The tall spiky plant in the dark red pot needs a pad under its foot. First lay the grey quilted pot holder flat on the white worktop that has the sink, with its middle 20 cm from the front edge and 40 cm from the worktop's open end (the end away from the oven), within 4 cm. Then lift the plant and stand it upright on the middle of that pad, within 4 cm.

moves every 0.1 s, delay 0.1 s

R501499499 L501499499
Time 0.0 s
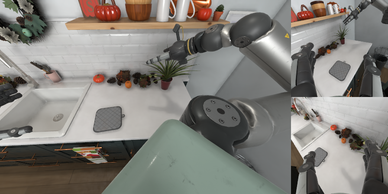C547 R518553367434553553567511573126t500425645i523574647m500574647r477574647e623545292 L409554289569516570566525429126t500576645i523426647m500426647r477426647e379583177

R499501500498501501500t500503500i500496500m500496500r500496500
R495503501495503503500t500507500i500493500m500493500r500493500
R489507503489507506500t500510500i500491500m500491500r500491500
R483512506482511509500t500510500i500490500m500490500r500490500
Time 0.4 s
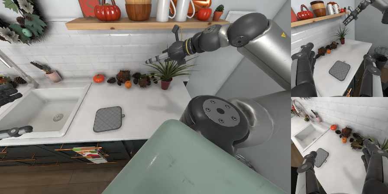C547 R515555368434555551570520568117t500431646i523566647m500566647r477566647e622544296 L409554289569516570566525429126t500576645i523426647m500426647r477426647e379583177

R478517508477515511500t500509500i500490500m500490500r500490500
R474519508474518512500t500507499i500490499m500490499r500490499 L500500499
R472520506473519512500t500506499i500489499m500489499r500489499
R472522504472520511500t500506500i500489500m500489500r500489500
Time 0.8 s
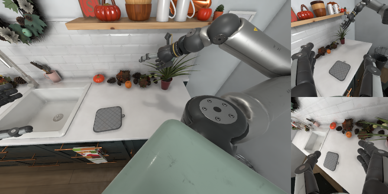C547 R505563371436562545577553535094t500441645i523553646m500553646r477553646e616540311 L409554289569516570566525429126t500576645i523426647m500426647r477426647e379583177

R471523501472521511500t500507499i500489500m500489500r500489500
R470524499474521510500t500508499i500489500m500489500r500489500
R469526495474522509500t500509500i500495500m500495500r500495500
R467527493473523509500t500510500i500495500m500495500r500495500
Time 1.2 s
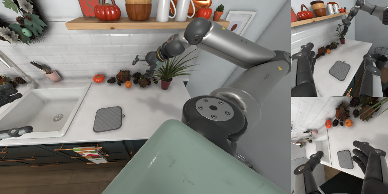C547 R491574371439570537571569485074t500449645i523541646m500541646r477541646e605540329 L409554289569516570566525429126t500576645i523426647m500426647r477426647e379583177

R467528490474524508500t500510500
R467529487475524507500t500501500i500498500m500498500r500498500
R466530485475525507500t500510499i500492499m500492499r500492499
R465531483475525506500t500502500i500499500m500499500r500499500
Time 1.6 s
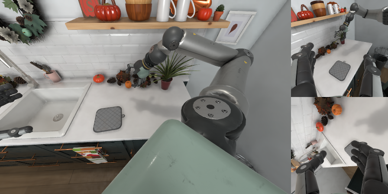C547 R477587366443577529549560437063t500456645i523537646m500537646r477537646e589546345 L409554289569516570566525429126t500576645i523426647m500426647r477426647e379583176

R464533480476525505500t500501500e453519530
R463534478476526505500t500501501
R464533476478526504500t500502500
R465534474479525503500e450515517
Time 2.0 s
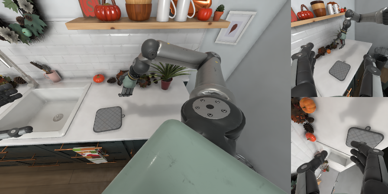C547 R461602358447582521515534407060t500459645i523537646m500537646r477537646e569555356 L409554288569516570566525429126t500576645i523426647m500426647r477426647e379583176

R465533472479525503500e451508513
R467531473481524502500e453508510
R467532472482523501500e453509508 L501499498
R467533472483522501500e452509504
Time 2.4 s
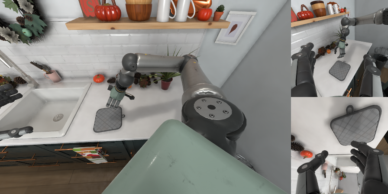C547 R446617346452587514480504402059t500460645i523538646m500538646r477538646e549559361 L409554288569516570566525429126t500576645i523426647m500426647r477426647e379583176

R469532474485520501500e457513501
R473530478488515500500e464517498
R480525484492510500500
R487517491
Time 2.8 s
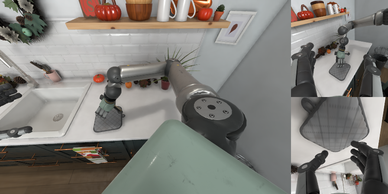C547 R434630336455589509457487411059t500460645i523538646m500538646r477538646e533565360 L409554288569516570566525429126t500576645i523426647m500426647r477426647e380583176

R495509495
R499502498500500501500
hold
hold
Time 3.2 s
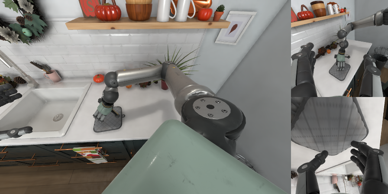C547 R432633335454589509456486411059t500460645i523538646m500538646r477538646e531567360 L409554288569516570566525429126t500576645i523426647m500426647r477426647e380583176

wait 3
R502498499
hold
hold
R501500500
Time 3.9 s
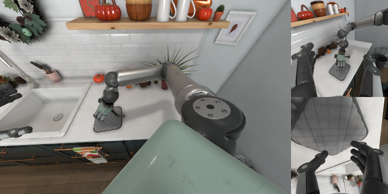C547 R433633335454589509456486411059t500460645i523538646m500538646r477538646e532567360 L409554288569516570566525429126t500576645i523426647m500426647r477426647e380583176

R501504499
R502510498
R503514498
R503516498
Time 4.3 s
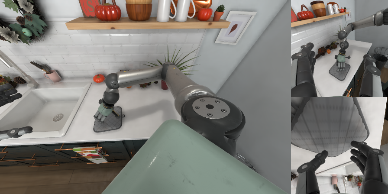C547 R433637335454589509456486411059t500460645i523538646m500538646r477538646e532569359 L409554288569516570566525429126t500576645i523426647m500426647r477426647e380583176

R502514498
R502512497
hold
R502502499
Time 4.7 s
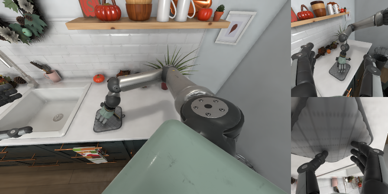C547 R433641334454588509456486411059t500460645i523537646m500538646r477538646e533571359 L409554288569516570566525429126t500576645i523426647m500426647r477426647e380583176

hold
Ri500501501
R502502499
R505504500
R511505501
R522505504
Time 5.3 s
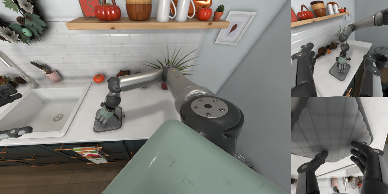C547 R434641335454588508456485411058t500461645i523539646m500538646r477538646e535571359 L409554288569516570566525429126t500576645i523426647m500426647r477426647e380583176

R532505506
R540505508500500498500t500498501
R544505509t500497501i500497501
R545505510i500496500
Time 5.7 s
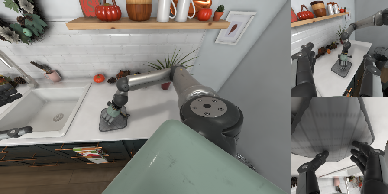C547 R447641338454589508456486411057t500462645i523541647m500538646r477538646e550569359 L409554288569516570566525429126t500576645i523426647m500426647r477426647e380583177

R545505510t500496501i500495500
R546505510i500495500
R545505509t500496501i500494500
R546505509500500498500t500496500
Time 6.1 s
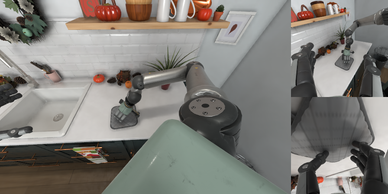C547 R464641342454589509456486411058t500462645i523540647m500538646r477538646e570563355 L409554288569516570566525429126t500576645i523426647m500426647r477426647e379583177

R546506509t500496500i500494500
R546506510t500496500i500494500
R546506509
R546505509i500494500
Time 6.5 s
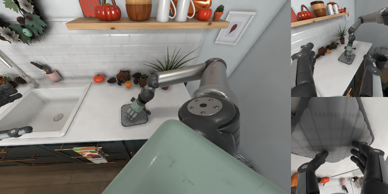C547 R482641346455589509456487411059t500460645i523539646m500538646r477538646e588554347 L409554288569516570566525429126t500576645i523426647m500426647r477426647e379583177

R546505509
R546506510i500494500
R545506509500500498500e525482475
R542506508
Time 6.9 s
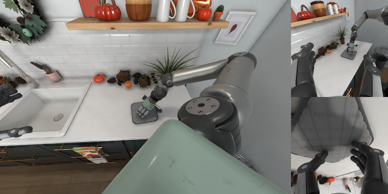C547 R500641351455589509456487411060t500460645i523539646m500538646r477538646e601543335 L409554289569516570566525429126t500576645i523426647m500426647r477426647e379583177

R537506508
R528505506i500494501
R519505503
hold
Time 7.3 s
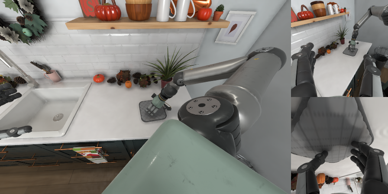C547 R512641354456589509456487411060t500459645i523538647m500538646r477538646e606538328 L409553289569516570566525429126t500576645i523426647m500426647r477426647e379583177

R506506500500500499500
Rt500498501
hold
R504505499t500496501i500496500m500503500r500503500
R503500499t500492500i500501500m500506500r500506500
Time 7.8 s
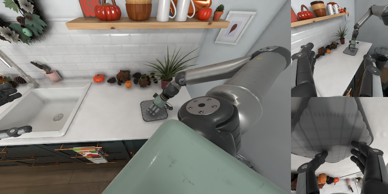C547 R513641354456590508456487411060t500460645i523538647m500538646r477538646e607537328 L409554289569516570566525429126t500576645i523426647m500426647r477426647e379583177

R504492500t500488500i500506500m500509500r500509500
R506480505502503501500t500484499i500512500m500511500r500511500
R512473509504506501500i500515500m500511500r500511500
R521480515507510502500t500491499i500514499m500511500r500511500
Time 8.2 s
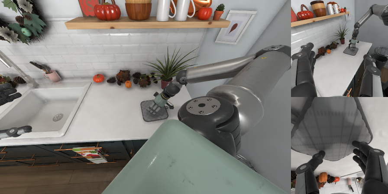C547 R515635355457589511453488413083t500447645i523545647m500548647r477548647e609533322 L409553288569516570566525429126t500576645i523426647m500426647r477426647e379582176

R528492521509514503500t500492500i500513499m500511500r500511500e514490474
R531498525510515503500t500490500i500512499m500511500r500511500e513494475
R531499526511515504500t500490500i500511500m500510500r500510500 L501500500
R531500525511515505500m500507500r500507500
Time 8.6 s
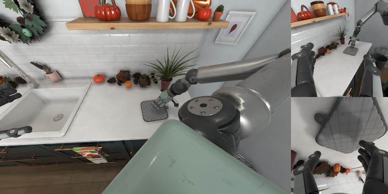C547 R527632366457585531437497423107t500436645i523562646m500562647r477562647e614530311 L409554288569516570566525429126t500576645i523426647m500426647r477426647e379583177

R531500525511515505500
R532500525511515505500
R531499524511514506500e508507484
R531499525511514507500
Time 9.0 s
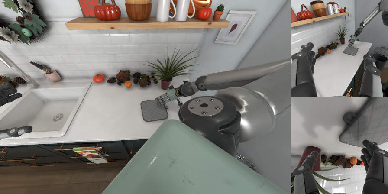C547 R540632378461575553421502439118t500432645i523567647m500567647r477567647e618530304 L409554289569516570566525429126t500576645i523426647m500426647r477426647e379583177

R531500525511514507500
R528500522511512507500
R525500520510511506500
R517499514507508504500e503513497
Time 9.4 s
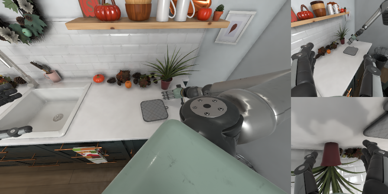C547 R553632389465561571410501455118t500431645i523567647m500567647r477567647e620535301 L409554289569516570566525429126t500576645i523426647m500426647r477426647e379583177

R510499508504504503500
R505499503502502502500
hold
hold
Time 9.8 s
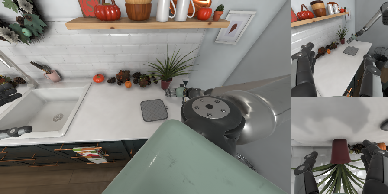C547 R557631393468556576408499461118t500431645i523567647m500567647r477567647e620538300 L409554289569516570566525429126t500576645i523426647m500426647r477426647e379583177

hold
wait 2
R499499498
hold
hold
